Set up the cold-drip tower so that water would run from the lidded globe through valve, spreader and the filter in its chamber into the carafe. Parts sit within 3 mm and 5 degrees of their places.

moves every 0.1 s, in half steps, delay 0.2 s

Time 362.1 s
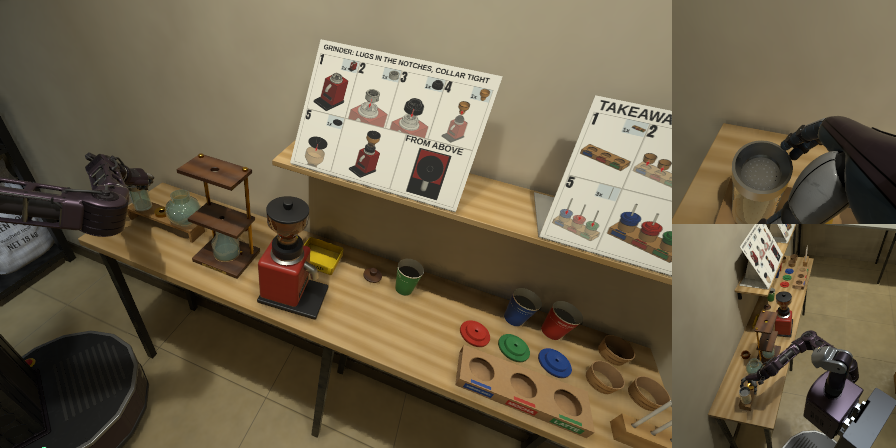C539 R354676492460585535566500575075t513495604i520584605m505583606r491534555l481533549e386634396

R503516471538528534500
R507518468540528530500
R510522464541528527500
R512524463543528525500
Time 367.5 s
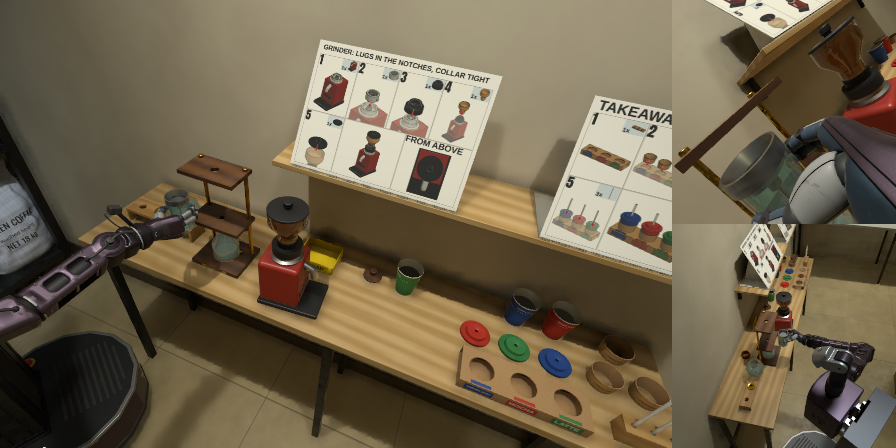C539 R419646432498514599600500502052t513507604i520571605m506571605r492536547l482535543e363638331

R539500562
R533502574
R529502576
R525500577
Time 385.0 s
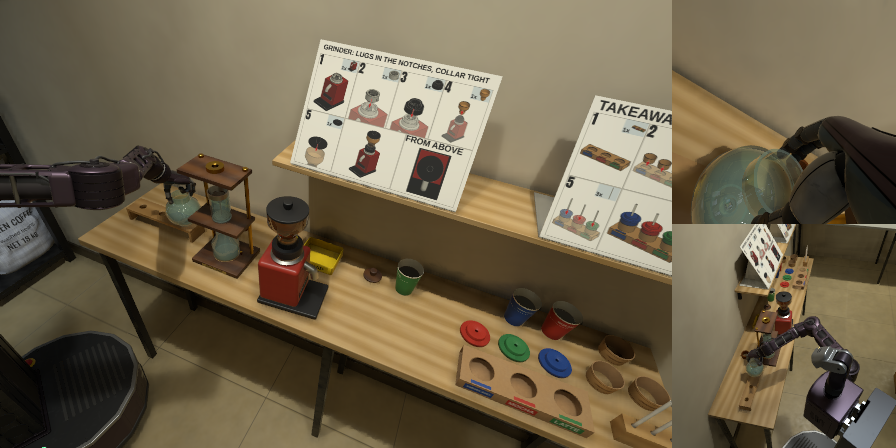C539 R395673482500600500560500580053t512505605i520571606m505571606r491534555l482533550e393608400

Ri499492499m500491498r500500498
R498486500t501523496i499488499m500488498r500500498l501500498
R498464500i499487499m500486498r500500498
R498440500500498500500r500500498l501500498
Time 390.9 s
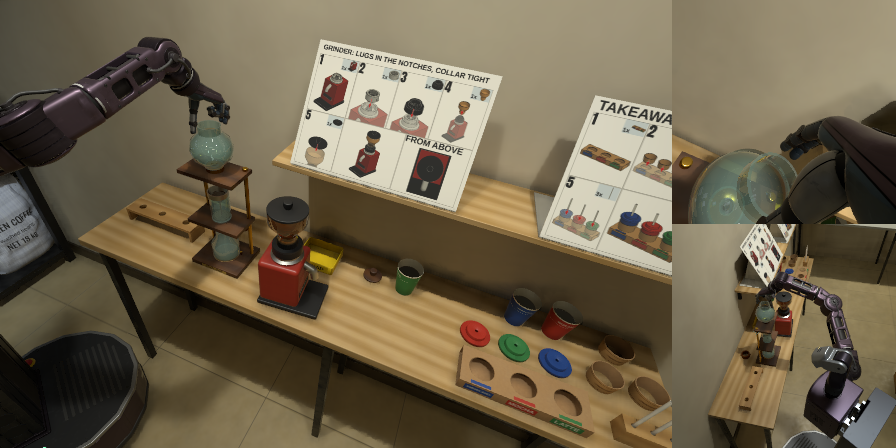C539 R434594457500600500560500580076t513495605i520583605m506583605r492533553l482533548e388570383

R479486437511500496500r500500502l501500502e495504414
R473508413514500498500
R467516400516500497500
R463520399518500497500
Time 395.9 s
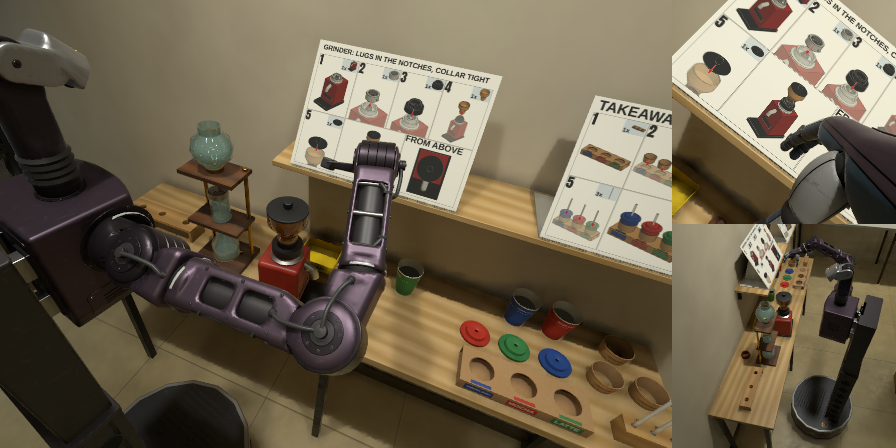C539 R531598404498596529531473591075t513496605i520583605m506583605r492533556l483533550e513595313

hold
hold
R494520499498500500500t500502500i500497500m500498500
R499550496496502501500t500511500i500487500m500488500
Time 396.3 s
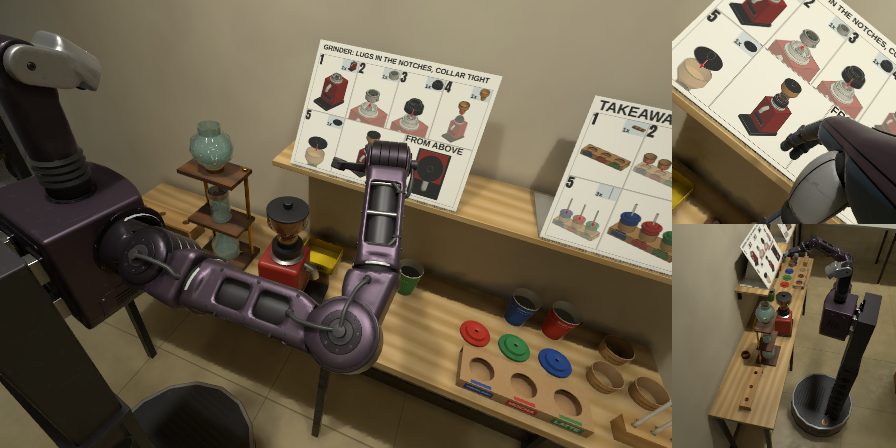C539 R533598404498596529530473591075t513496605i520583605m506583605r492533556l483533550e515595313

R506584497492504501500t500511500
R506606501490504502500t500510500i500488500m500488500
R508620509490504500500t500510500i500495500m500495500
R511626518490506500500t500503500i500495500m500495500
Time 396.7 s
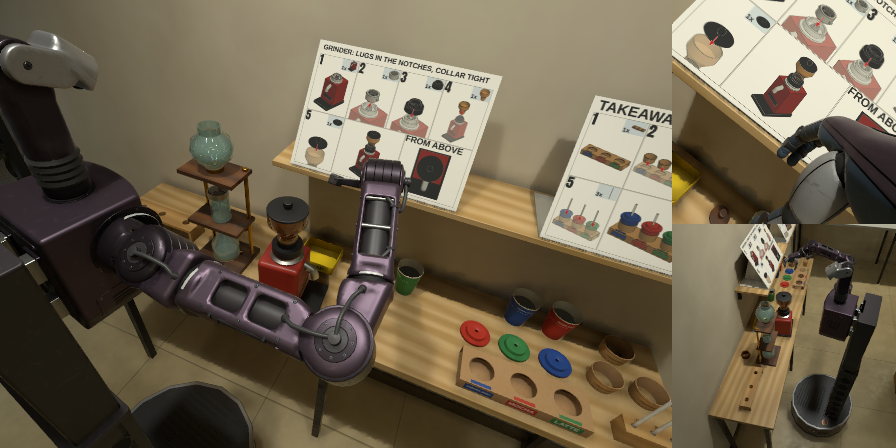C539 R534613404498597525532478592051t513507605i520570605m506571605r492533556l483533550e514599310

R517626530492506501500t500502500m500495500
R525624538492508501500t500503500i500497500m500496500
R531622550492508501500t500505499m500498499r500500499
R532614557494510499500t500503500m500499500e528492579
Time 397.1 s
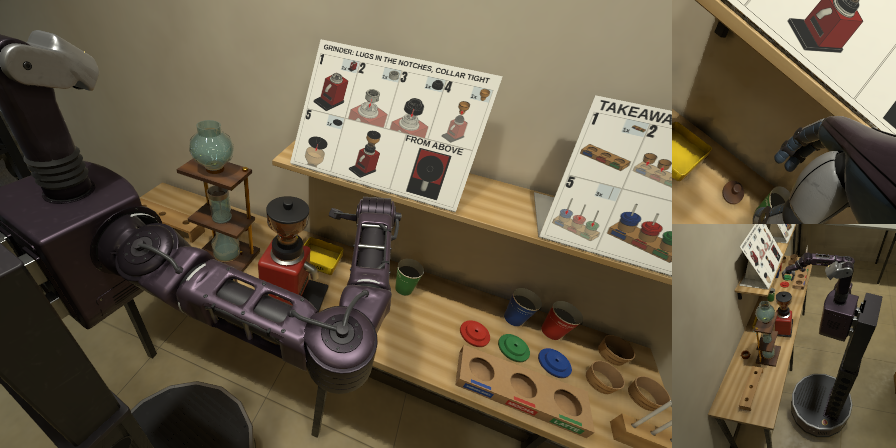C539 R539642410498598518537485592040t513512605i520565605m506565605r492533556l483533550e516600314

R533610563494510499500e530496590
R535608565494510499500e526506603
R538608569494510499500e521518612
R539602573494512499500e510528620
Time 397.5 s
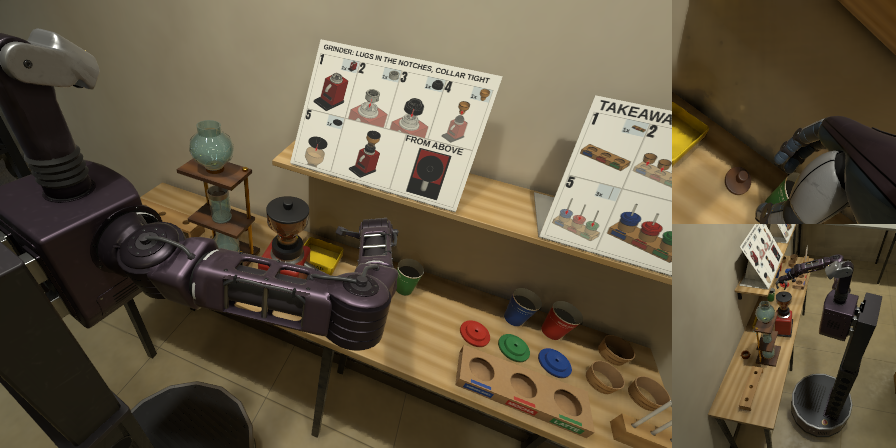C539 R546665422498599513543489590037t513514605i520564605m506564605r492533555l483533550e521600332

R536588583489518498500
R536576591485522496500
R529568584485522496500
R519568564487516498500
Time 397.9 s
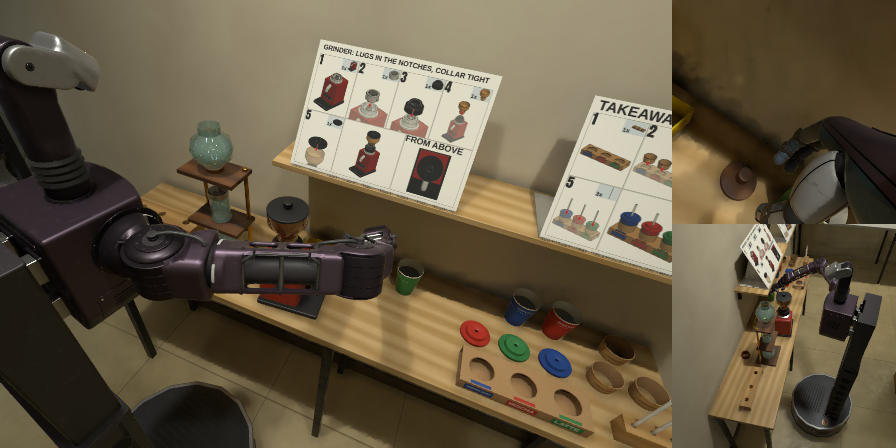C539 R553683438499600504553497585037t513514605i520564605m506564605r492533555l483533550e522606358

R510558535494510499500
R502544514
R500522502
hold
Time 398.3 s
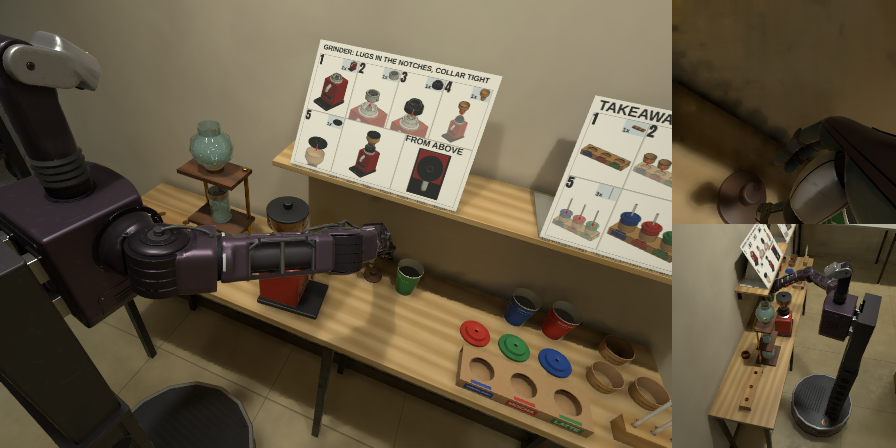C539 R555694444499600499558501582037t513514605i520564605m506564605r492533555l483533550e516616373

hold
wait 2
R498498500
R498496500
R498496500
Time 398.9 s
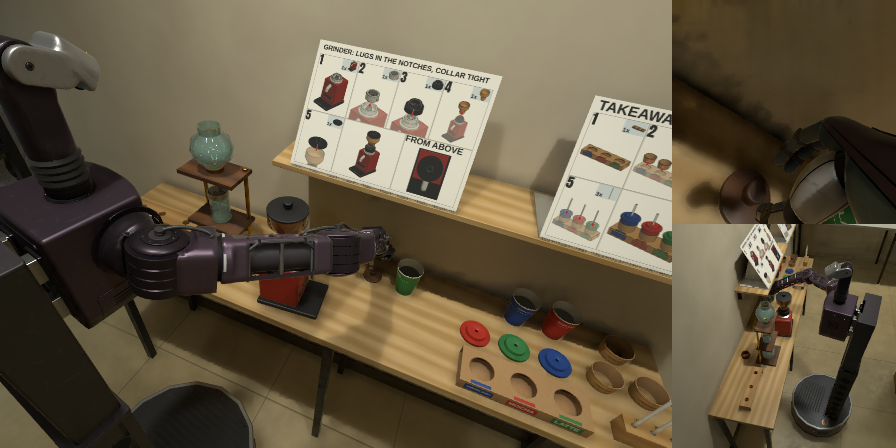C539 R555695444500600500558500581037t513514605i520564605m506564605r492533555l483533550e516617374

hold
hold
hold
R496512501
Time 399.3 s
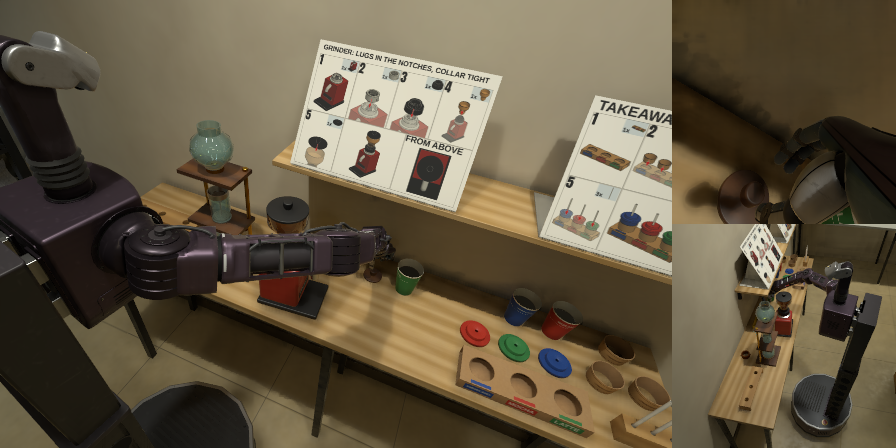C539 R555695445500600500558500581037t513514605i520564605m506564605r492533555l483533550e516617374

R496526501
R498536500
R498538500
R498534498
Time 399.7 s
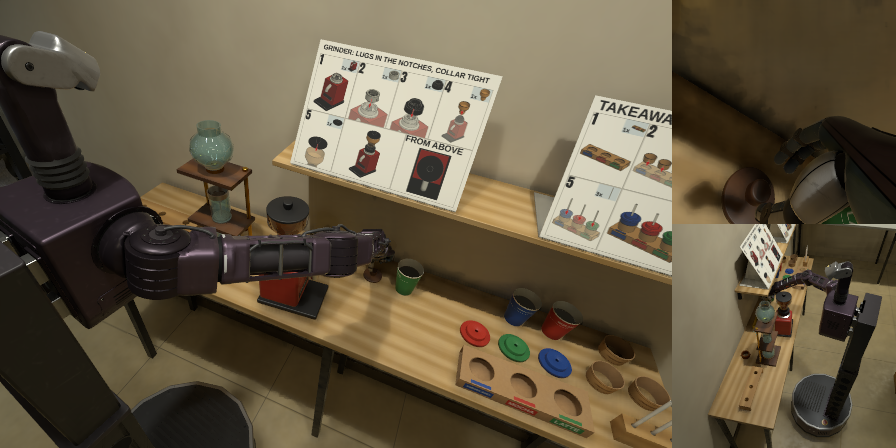C539 R556700445500600500558500581037t513514605i520564605m506564605r492533555l483533550e514621375

R496528499
hold
R498504500
hold
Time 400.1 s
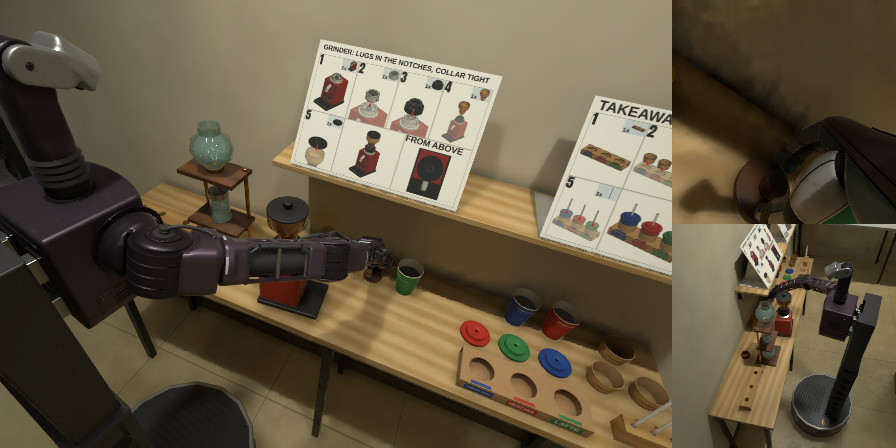C539 R555705445500600500558500581037t513514605i520564605m506564605r492533555l483533550e511627377

hold
hold
Rt500505500i500495500m500495500
hold
Rt500506500i500495500m500495500
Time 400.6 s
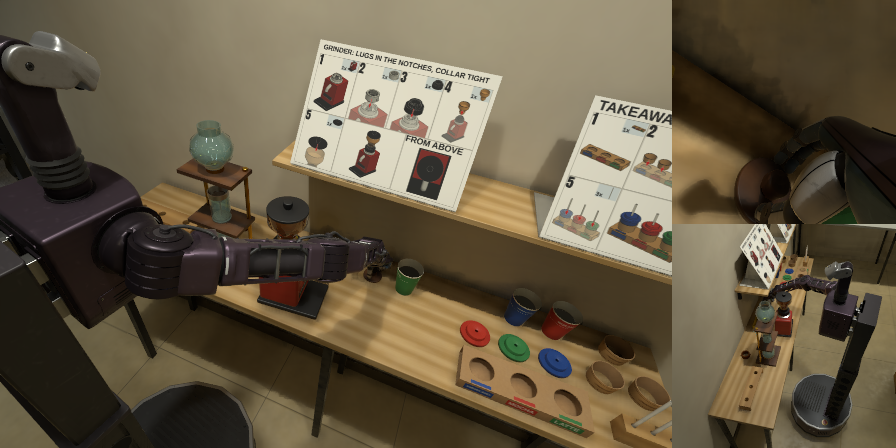C539 R556706445500600500558500581035t513515605i520563605m506563605r492533555l483533550e511627378

R496498499t500506500i500495500m500494500
Rt500506500i500495500m500495500
Rt500506500i500495500m500494500
Rt500501500i500495500m500499500
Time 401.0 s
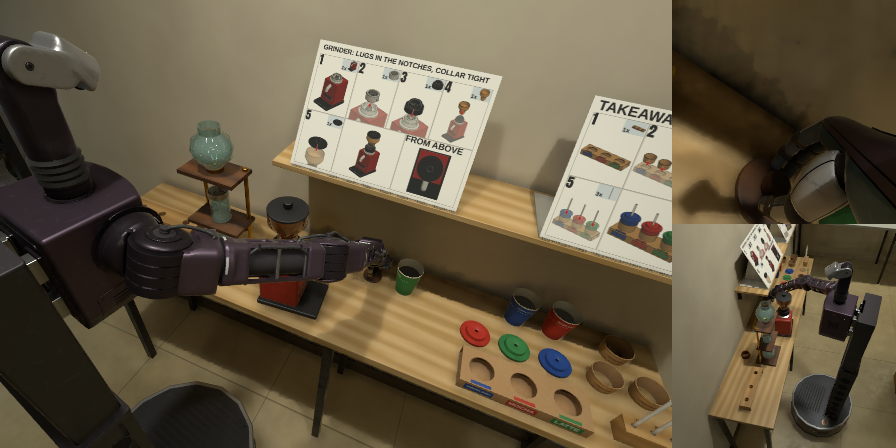C539 R555706445500600500558500581021t513522605i520556605m506556606r492533555l483533550e511627378

Rt500503499i500498500m500498499
Rt500509497i499498499m500496498
Rt501514496i499496499m499494498r500500498l500500498
Rt501517495i499494498m499493497
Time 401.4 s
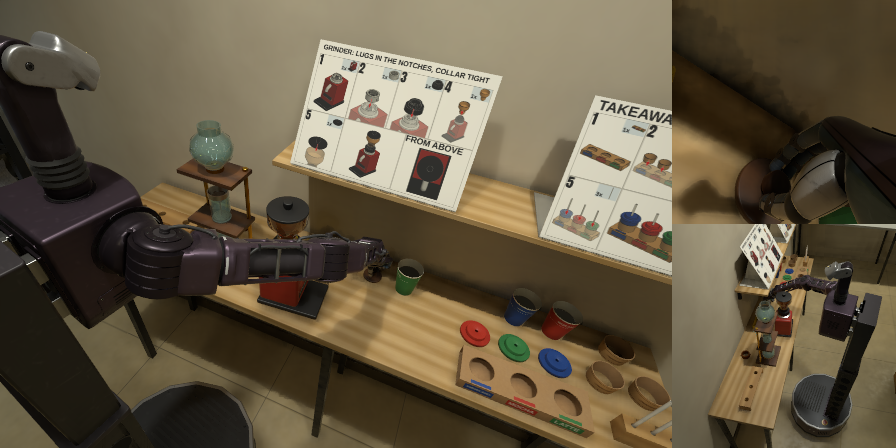C539 R555706445500600500558500581019t513523605i520554606m506555606r492533555l483533550e511627378

Rt501515496i499493498m499492497r500500497l500500498
R498486498m500492497l500500498
R496464499r500500498e516462489
R488440488500496498500r500500498l500500498e531432470
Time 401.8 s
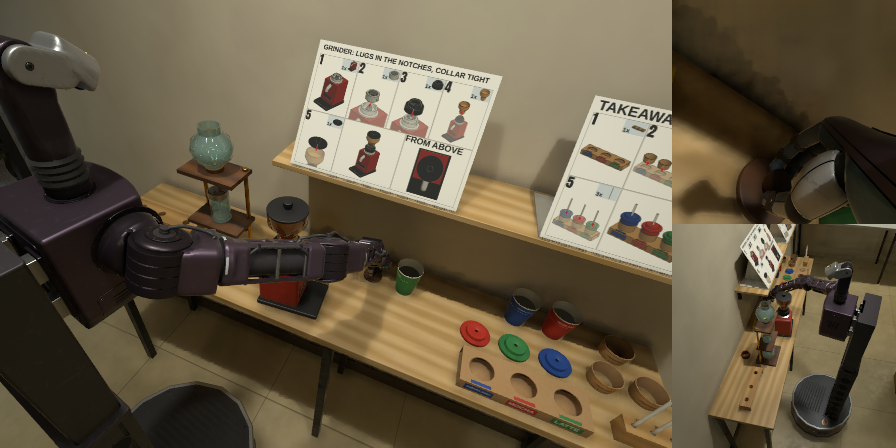C539 R555705445500600500558500581017t513525605i520554605m505555605r492533552l482533547e512626377

R473422472500492498500e541414444
R458412456500488500500r500500498l500501498e543416420
R451410448500486502500e533422407
R446410444500484502500
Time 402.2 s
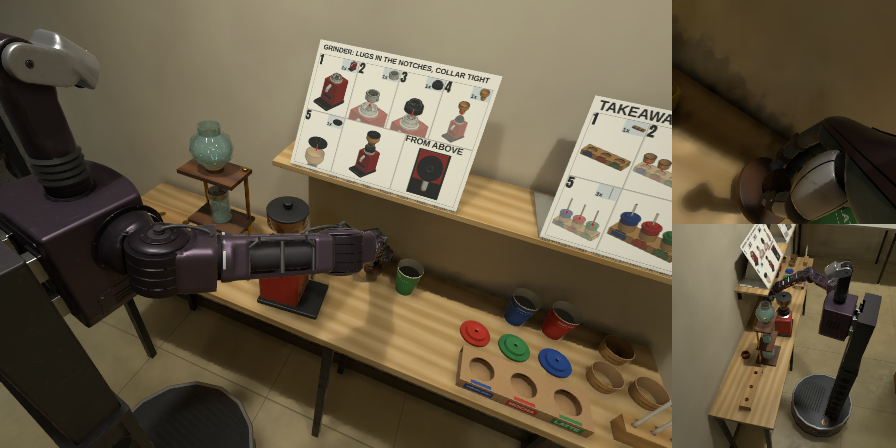C539 R552691440501600500554499584017t513525605i520554605m505555605r492533550l482534545e519611367

R446410444500482502500r499501498l500501498
R444410445498482500500e507470399
R446410442498482500500e499478401
R448410444498482500500e492476408
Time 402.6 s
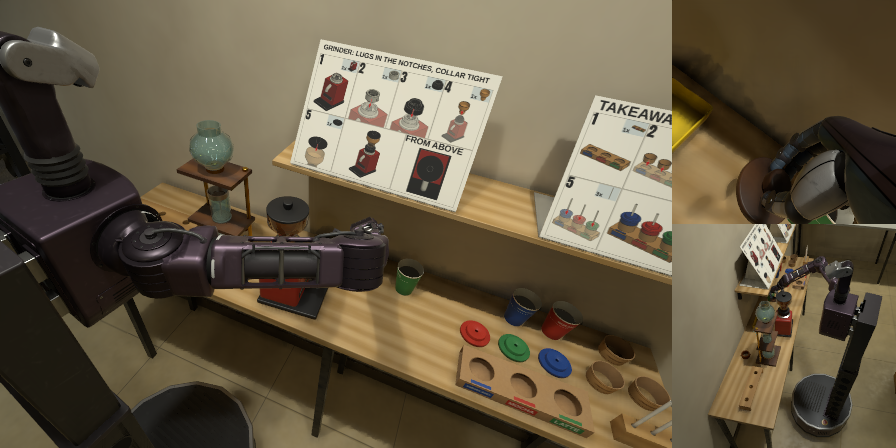C539 R542673429501600501544499590017t513525605i520554605m505555605r492534548l482535543e523600347

R448410446500480502500t500514496r500501500e489480413
R447408448498480502500e485484421
R447406452498480502500
R444406459498478500500
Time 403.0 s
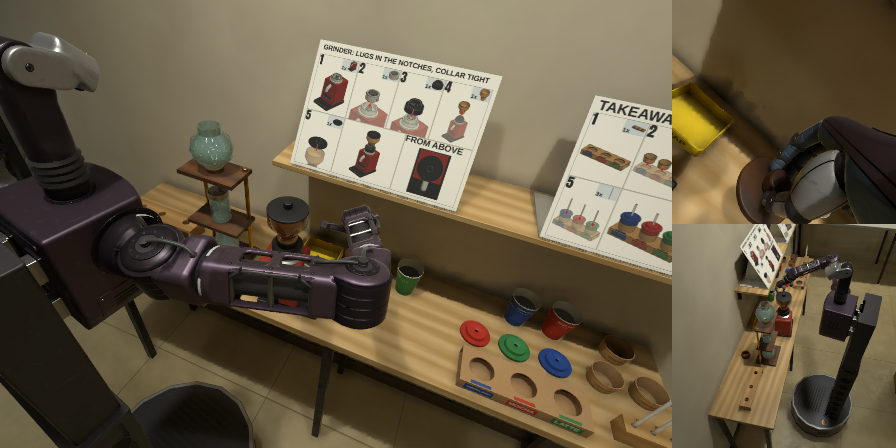C539 R532655418501600501533499595017t513525605i520554605m505555605r492535547l482535543e521596330

R444402467498476500500
R443400475498474500500
R444400481498472500500
R442400492498472500500
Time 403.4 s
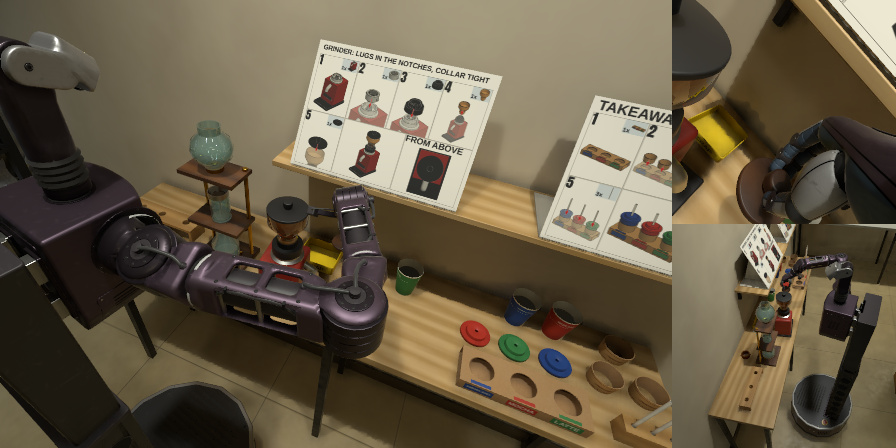C539 R521636410501600501518499598017t513525605i520554605m505555605r492535548l482535543e518595320

R435404501498472500500t501514496r500501499
R425412515498476502500e503452528
R418420528500482502500
R414430541500488500500
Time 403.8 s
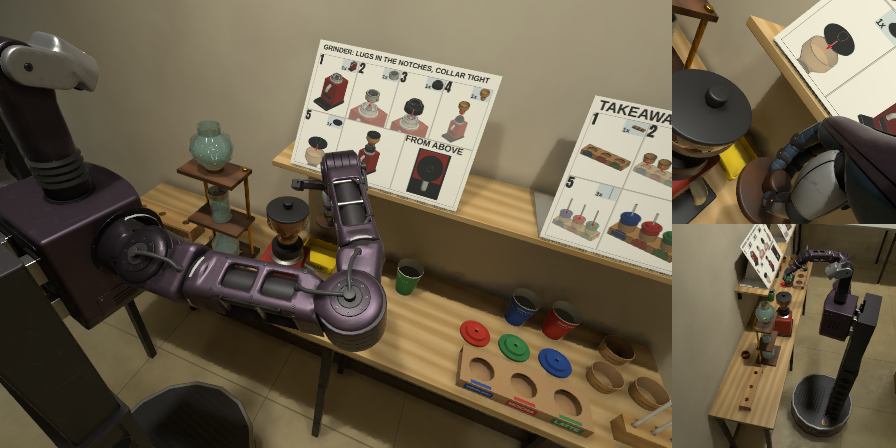C539 R509617409501600500500500600017t513525605i520554605m505555605r492536547l482535543e518589323

R411446552500492500500
R410452558500494500500
R409458560e485432578
R409458560500496502500e477430579
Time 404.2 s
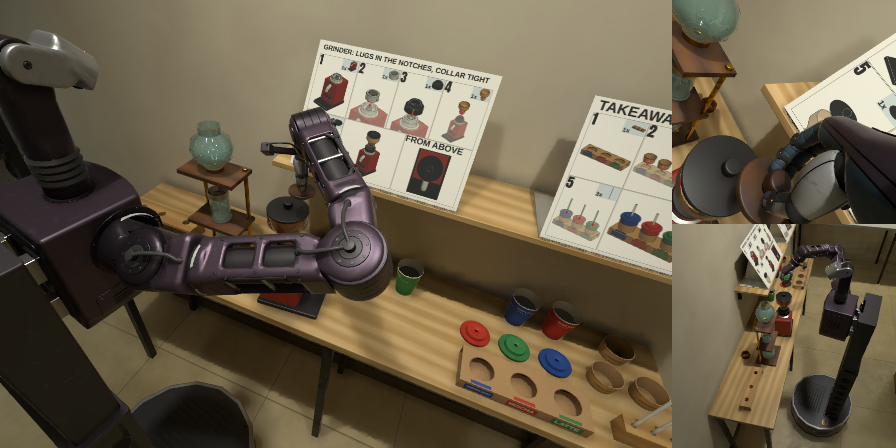C539 R491605419501600500493500600017t513525605i520554605m505555605r492536547l482535543e518577336

R407458560e471434580
R409458560e465440581
R409460560500498500500e457444580
R409458562500496500500e451446579
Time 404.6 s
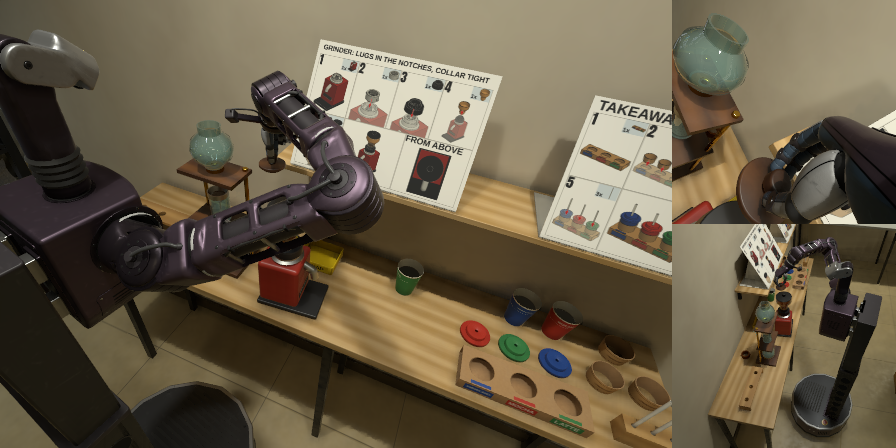C539 R473596431501600500491500600017t513525605i520554605m505555605r492536547l482535543e512563353

R411460560e446452576
R409460560502498500500e440456575
R409460560502498500500e435462572
R410460558e432468566
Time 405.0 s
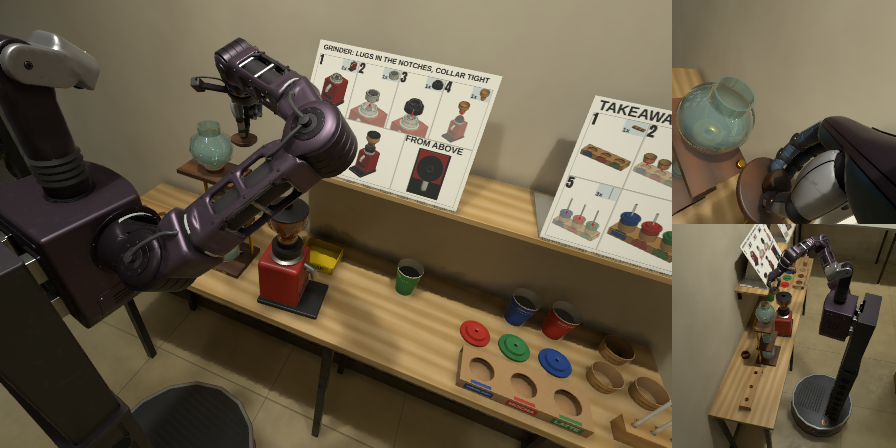C539 R455588443501600499490501599017t513525605i520554605m505555605r492536547l482535543e500552369

R414462555502496502500e431474562
R427480547e442484552
R443504536e456494542
R462524525
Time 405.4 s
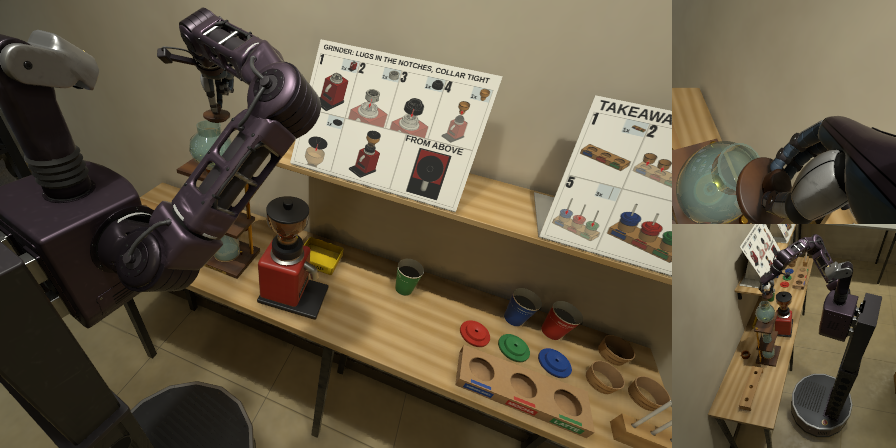C539 R438581454500600500487500599017t513525605i520554605m505555605r492536547l482535543e487547382

R480536514
R492532503e507514515
hold
hold
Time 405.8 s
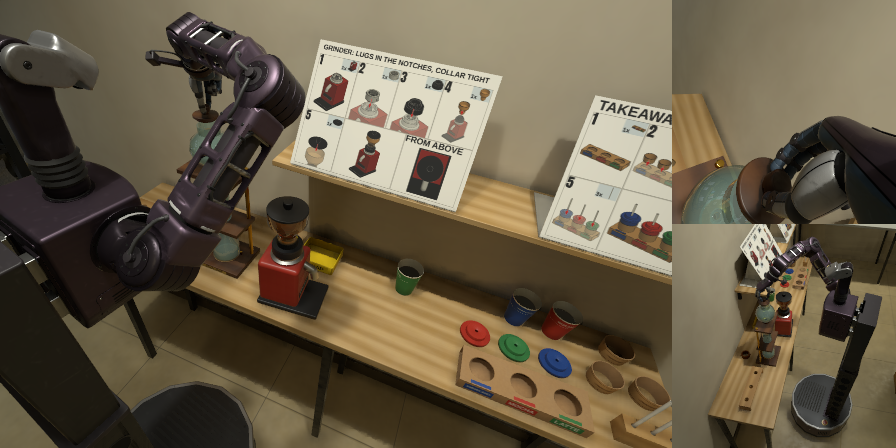C539 R433587458500600500487500599017t513525605i520554605m505555605r492536547l482535543e484548387

hold
R496500499
hold
R502506498
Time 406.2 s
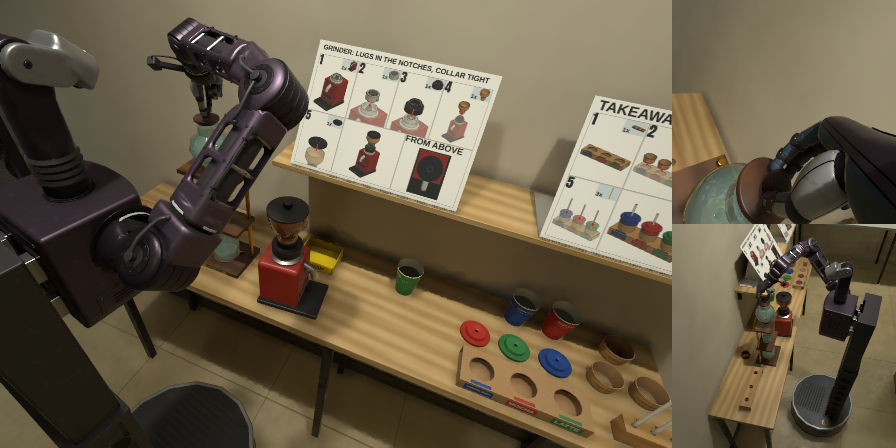C539 R433588457500600500487500599017t513525605i520554605m505555605r492536547l482535543e484549387

R506514497
R504516497
R500516498i498492498
hold
